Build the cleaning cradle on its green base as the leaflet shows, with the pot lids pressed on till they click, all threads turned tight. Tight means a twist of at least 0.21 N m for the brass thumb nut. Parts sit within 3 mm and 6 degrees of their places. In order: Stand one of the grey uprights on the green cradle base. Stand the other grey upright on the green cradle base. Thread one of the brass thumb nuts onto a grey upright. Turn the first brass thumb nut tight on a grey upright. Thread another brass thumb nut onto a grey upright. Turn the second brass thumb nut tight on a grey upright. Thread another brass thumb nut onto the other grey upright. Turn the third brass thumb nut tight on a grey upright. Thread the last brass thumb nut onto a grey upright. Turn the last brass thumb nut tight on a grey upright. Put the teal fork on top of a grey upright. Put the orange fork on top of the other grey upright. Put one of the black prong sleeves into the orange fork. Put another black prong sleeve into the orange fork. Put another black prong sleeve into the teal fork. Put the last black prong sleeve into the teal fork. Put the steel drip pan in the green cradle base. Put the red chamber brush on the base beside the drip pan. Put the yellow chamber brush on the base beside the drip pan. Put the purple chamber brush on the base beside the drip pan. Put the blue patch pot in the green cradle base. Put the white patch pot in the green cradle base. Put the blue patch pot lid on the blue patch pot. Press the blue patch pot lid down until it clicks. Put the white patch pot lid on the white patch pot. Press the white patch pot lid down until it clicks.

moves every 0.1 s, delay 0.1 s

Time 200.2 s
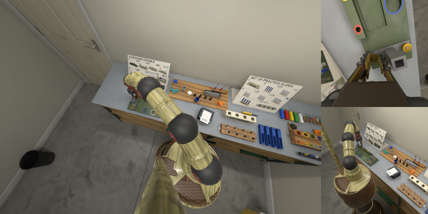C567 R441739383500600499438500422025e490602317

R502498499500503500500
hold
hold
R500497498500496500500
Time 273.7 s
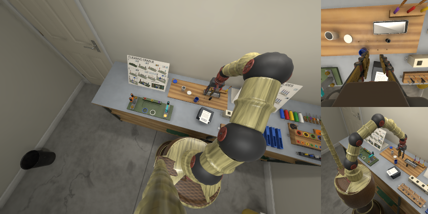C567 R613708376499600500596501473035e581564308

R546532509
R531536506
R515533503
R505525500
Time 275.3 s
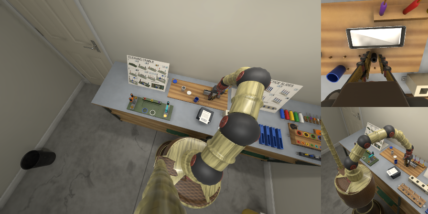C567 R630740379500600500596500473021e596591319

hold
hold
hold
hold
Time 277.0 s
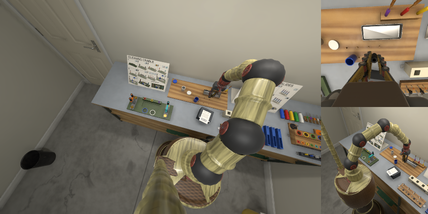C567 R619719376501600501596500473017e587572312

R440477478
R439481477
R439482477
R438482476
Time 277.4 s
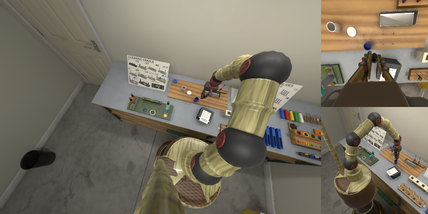C567 R596710368501600501596499473017e574559304

R439482477
R439482477
R439482477
R439482477
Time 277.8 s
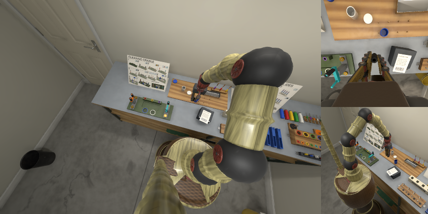C567 R568702358501600501596499473017e557548294

R439482477
R439482477
R439482477
R439483476
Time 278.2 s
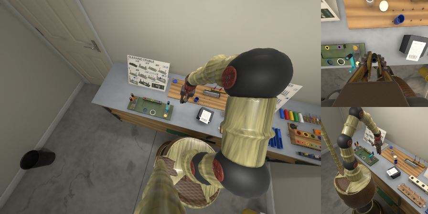C567 R546696350501600501596499473017e548543286

R440486477
R448495480
R458506484500500501500
R474516489
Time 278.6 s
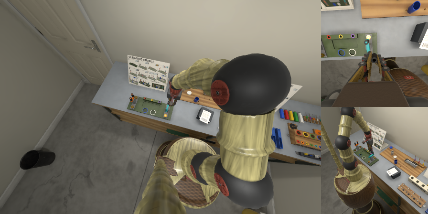C567 R523691342501600501596499473017e539540279

R487520495
R496518498
R500513498
R501506498
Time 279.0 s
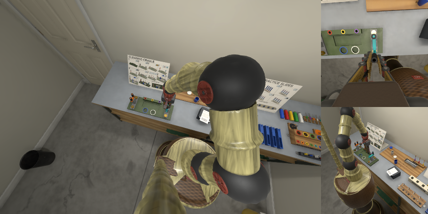C567 R515699339501600501596500473017e535543283

hold
hold
hold
hold
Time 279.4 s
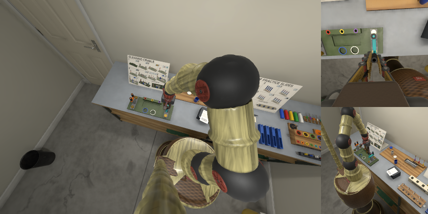C567 R515701339500600501596500473017e534544284

hold
hold
hold
R502503499
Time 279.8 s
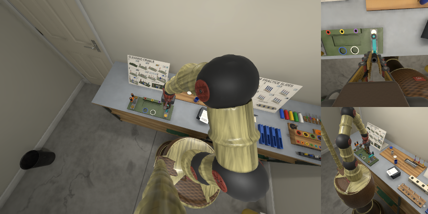C567 R515701339500600501596500473017e534544284

R502507499499500501500
R502510499
R501511499
R501514499
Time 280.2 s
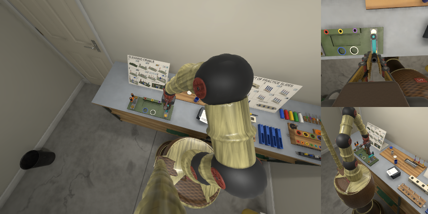C567 R515705339499600500596500473017e534547287

R501517498
R501517498
R501513499
R501507499
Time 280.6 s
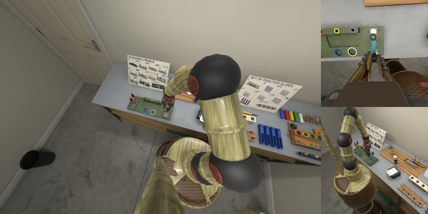C567 R516711339500600500596500473017e533550291

hold
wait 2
R501500499500500500517
hold
hold
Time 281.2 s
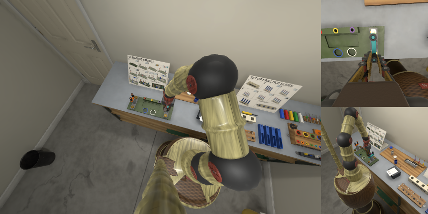C567 R516712340499600500596500473017e532552293

hold
hold
hold
hold
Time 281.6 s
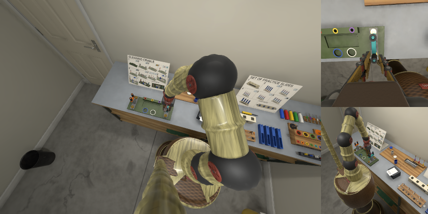C567 R516713340499600499596500473032e532552292

hold
R501489499
R503473500501501500500
R510461503501503500500
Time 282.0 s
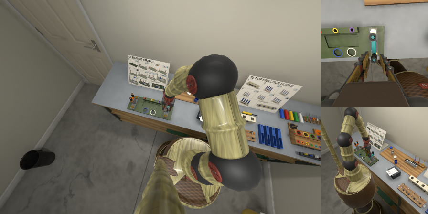C567 R516711339499600500596500473035e533549289

R520461506500507500500
R534473512499512500489
R547487519499518500500
R556498523499521499500
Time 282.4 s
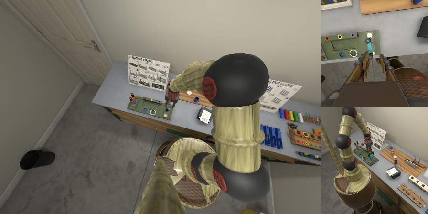C567 R523698343499600501593501464035e539543285

R560504524500523499500
R561507523500523499500
R561507523501523499500
R561507523501523498500
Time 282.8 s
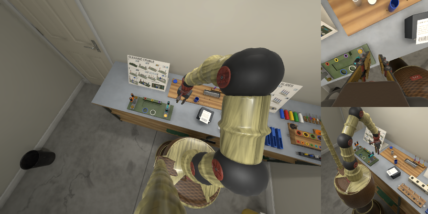C567 R549700353498600499575501434024e552547292

R561508523501523498500
R562508524500523499500
R562508524500523499500
R562508524500523499500
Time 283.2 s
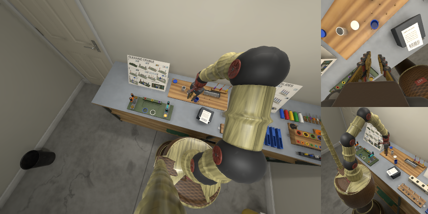C567 R571703362499600500554500416024e561551298

R561508524501523498500
R561508523501523498500
R561508523501523499500
R561509524500523499500
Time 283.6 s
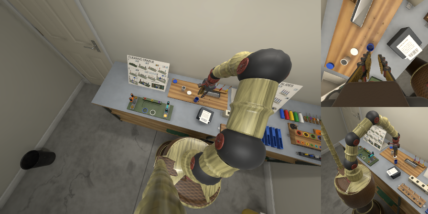C567 R595706372499600500524500403024e573559305

R561512524500523499500
R559517523501522499500
R556524521501521499500
R545531517501517499500
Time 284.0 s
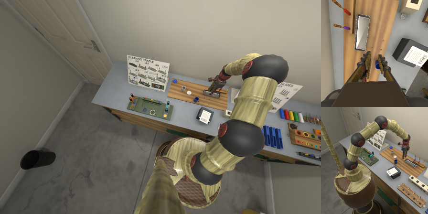C567 R622712383499600500488499401024e590574314

R531537512501512498500
R516535506501507498500
R505527502
R500515500
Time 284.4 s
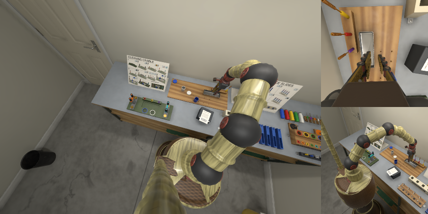C567 R633725387499600499474499404024e595585318

hold
R498500499
R499499499500500500500
R499499499
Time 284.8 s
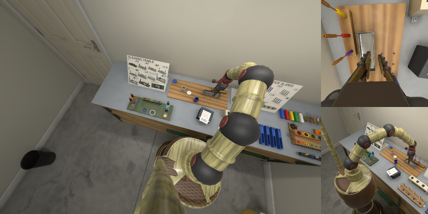C567 R634729387500600500473500404024e596588319

hold
R499505500
R499517500
R499526499500500500477
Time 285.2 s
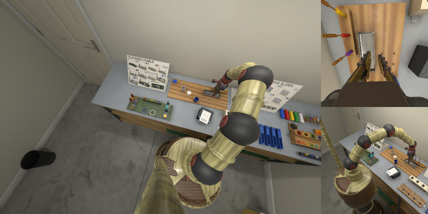C567 R634730387500600500473500404024e596589320

R500528499
R500521499
R499511499
hold
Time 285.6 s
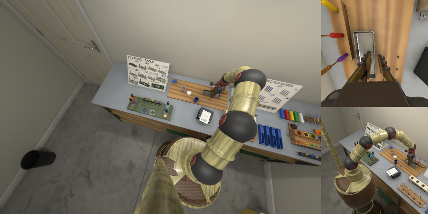C567 R634741387500600499473499404019e598597322

hold
hold
R500498499
hold
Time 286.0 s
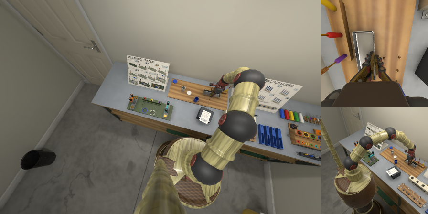C567 R634742387500600500473500404003e598597323

R498490499
R493475500
R481463503
R465461506
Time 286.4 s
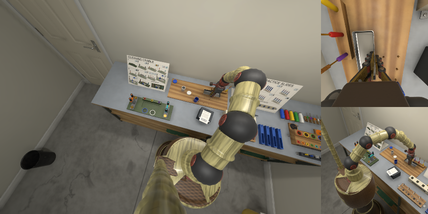C567 R633738387500600500473500404002e596594321

R450470509
R440479511
R435487511
R435492510
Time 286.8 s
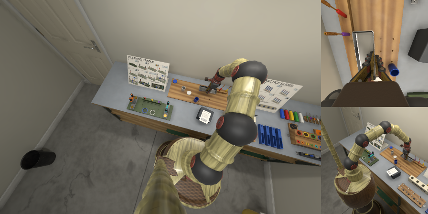C567 R615726391501600500473500404002e585583322

R435495507
R435496505
R435495502
R435495500
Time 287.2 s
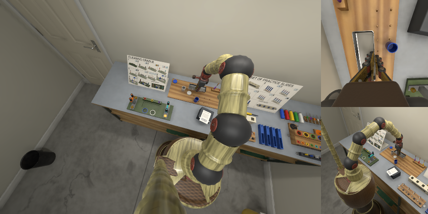C567 R589724395501600500473500404002e571579323

R435495497
R435496494
R435496491
R436495487
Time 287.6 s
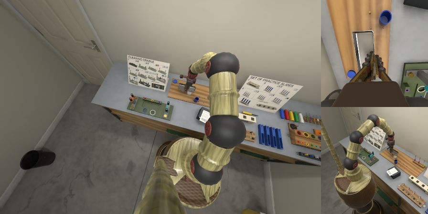C567 R559723394501600500473500404002e553576323

R437495483
R438495480
R439496477
R440495474
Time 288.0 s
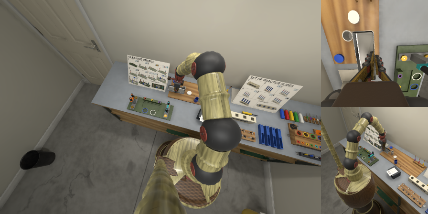C567 R533722388501600500473501404002e539572319

R441495471
R443495469
R444496466
R445497464500500500500
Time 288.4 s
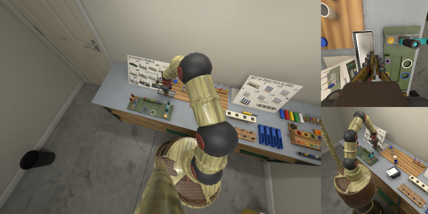C567 R509721376501600501473501404002e526569312

R445500463
R446505463
R452513466
R460523470
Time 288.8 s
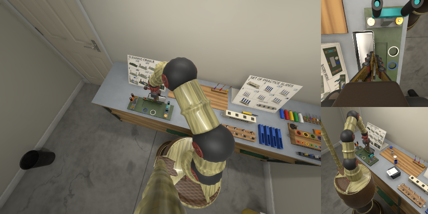C567 R489722364501600501473501404002e516568307

R473528478
R486527488
R496521496
R501515498
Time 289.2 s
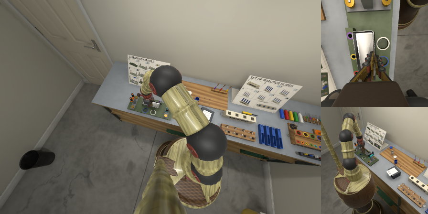C567 R476732355501600500473501404002e507575307

R502509498
hold
hold
hold
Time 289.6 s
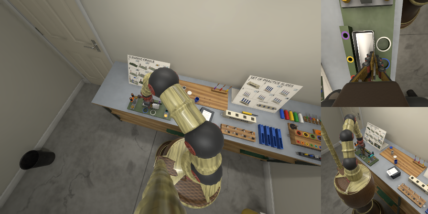C567 R476738355501600500473500404002e505579308

hold
R501503500
R501508500501500501500
R501510500
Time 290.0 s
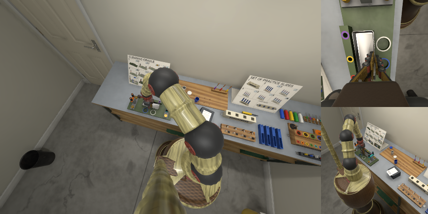C567 R476738355501600500473501404002e505579309

R501508499
R501504499
hold
hold
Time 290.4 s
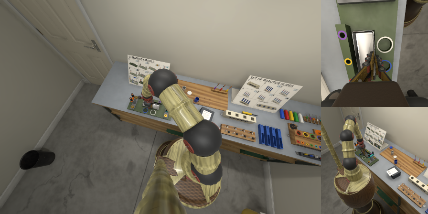C567 R476742355500600501473501404002e504582310

R501499498500500501510
R501499498500500501508e496503507
Re497503505
hold
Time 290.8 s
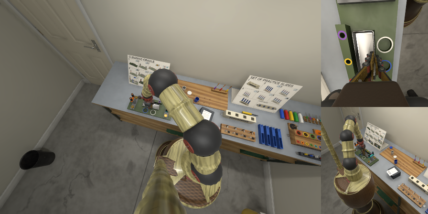C567 R476742355500600501473501404002e504582310

R500498500
hold
R502489500
R504473501500499500500
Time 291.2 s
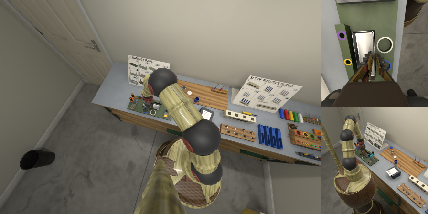C567 R476742355499600501473501404014e505581310

R514460506500498500500
R529457512500496500500
R545464519500495500522
R555473525499493500500
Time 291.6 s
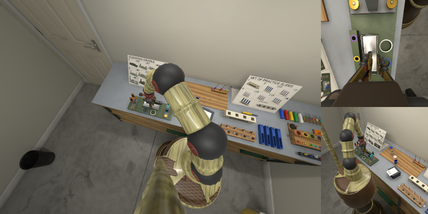C567 R482730358499600501476501403014e511572308

R560481527499492499500
R561486528500492499500
R562489527500492499500
R563491525500492499500
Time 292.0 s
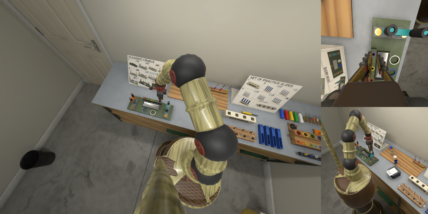C567 R508721370499600500488500401019e529566312

R564491524500492499500
R564491523501492499500
R564490523501492499500
R565490523501492499500
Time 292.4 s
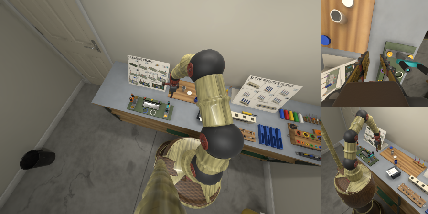C567 R533718380499600500499500400036e544566315

R565491521500492499500
R566492520500492499500
R566491518500492499500
R567490517500492499500
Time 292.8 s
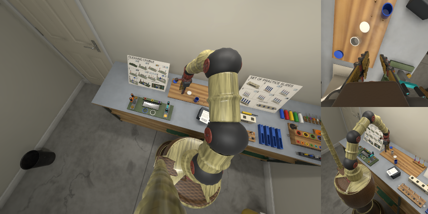C567 R556715388499600500509500400036e554568317

R566490515500492499500
R567490514501492499500
R567491512501492500500
R567491511501492500500
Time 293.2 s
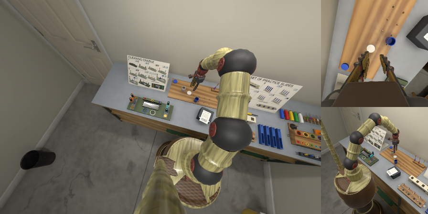C567 R586711395499600500522500402036e571571319

R568491510500492499500
R568490509500492499500
R567490508500492499500
R567490507501492499500
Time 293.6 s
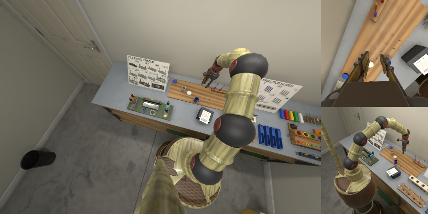C567 R610708399499600499531500405036e582576320

R568491506501492499500
R568492505501493499500
R564497505500493499500
R558506504500493499500
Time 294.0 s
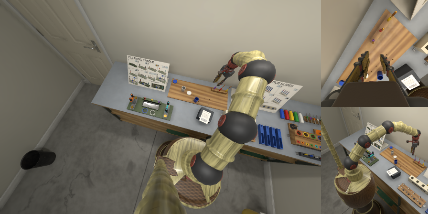C567 R638705402499600500542500409036e595584321

R545518503501494499500
R529530501
R514532500501498499500
R503526500
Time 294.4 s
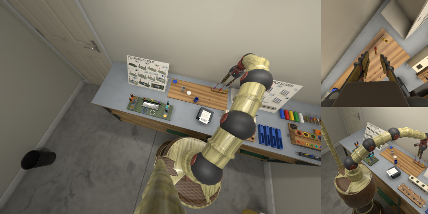C567 R657712404499600500549500413036e605598323

R498515499
hold
hold
R499498500
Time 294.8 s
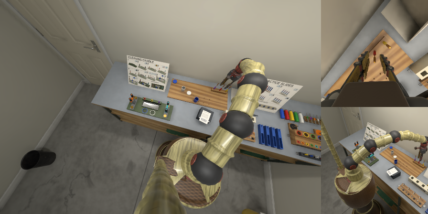C567 R659720404499600500549500413036e607604324

hold
hold
R498513498
R498527496500500499471
